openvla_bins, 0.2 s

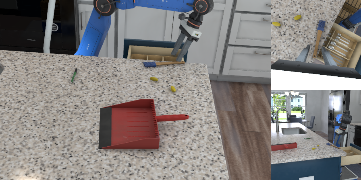R 202 -168 1865, -40 81 42, -29 -55 78, 54. Camera 1849, 5 -83 -56

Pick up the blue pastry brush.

129 130 130 127 129 129 108
